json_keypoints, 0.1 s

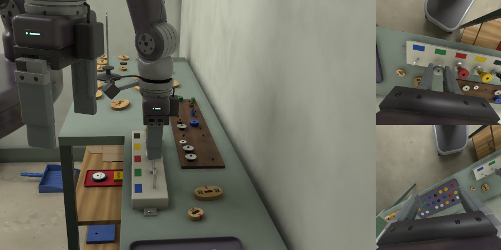R 353 -216 264, 0 0 -100, 0 100 0, 94. L 377 87 83, -1 0 -100, -33 94 0, 27. Base. Camera 572 -602 442, -17 91 -39, 98 20 5
{"right": {"points": [353.3, -215.9, 384.1, 353.0, -272.9, 264.1, 353.0, -158.9, 264.1]}, "left": {"points": [377.5, 86.8, 202.9, 368.9, 108.9, 83.0, 384.3, 64.9, 82.8]}, "base": [0.0, 0.0, 0.000]}

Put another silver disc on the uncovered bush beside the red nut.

{"right": {"points": [353.3, -216.2, 384.1, 353.0, -273.1, 264.0, 353.0, -159.1, 264.1]}, "left": {"points": [378.4, 86.5, 195.1, 370.5, 106.7, 75.2, 384.6, 66.4, 75.1]}, "base": [-0.2, 0.0, 0.000]}
